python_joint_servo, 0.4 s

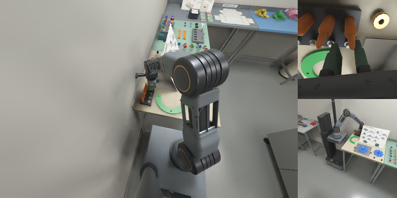R joints -35 28 105 -1 47 -70, 432 254 65, 1 -1 -100, 97 25 0, 25. Torso joints 480. Base. Head 12 60. Camera 5 180 641, 49 10 -87, 21 -98 0
arm.servo_j([-0.603, 0.485, 1.831, -0.011, 0.824, -1.216])
arm.gripper.move(0.025)
torso.move(0.480)
base.move(0.000, 0.000, 0.000)
head.move(0.210, 1.049)

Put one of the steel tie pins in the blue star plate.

arm.servo_j([-0.601, 0.493, 1.828, -0.005, 0.818, -1.222])
